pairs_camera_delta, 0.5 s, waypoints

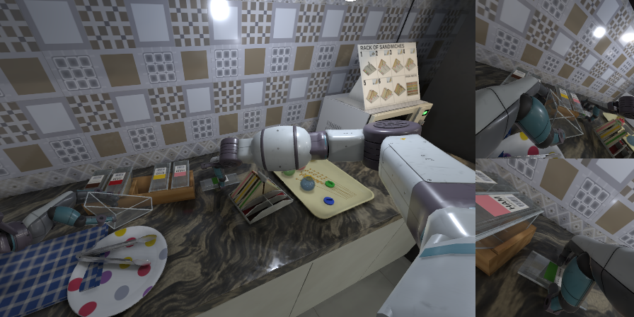R -85 104 869, -2 83 56, -33 -54 78, 26, tips 24 26 134, 25 90 134, 9 55 80. L -372 147 559, 81 20 55, 38 52 -76, 51, tips 22 -22 153, 30 -94 155, 6 -94 155. Base. Head -34 35. Camera 595, 0 -82 -57

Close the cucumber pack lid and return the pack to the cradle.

R: position x=+3 y=-46 z=-72 rotation rx=-3.5 ry=-6.9 rz=+7.4 grip=-15 thumb thumb_x=+2 thumb_y=+21 thumb_z=-7 index index_x=+3 index_y=-20 index_z=-8 middle middle_x=+0 middle_y=+0 middle_z=+0 | L: position x=+75 y=+14 z=+20 rotation rx=-0.4 ry=+0.1 rz=+0.8 grip=-15 thumb thumb_x=+3 thumb_y=-39 thumb_z=-11 index index_x=-1 index_y=+26 index_z=-6 middle middle_x=+1 middle_y=+13 middle_z=-3 | base forward=+0 left=+0 turn_left=+0.0
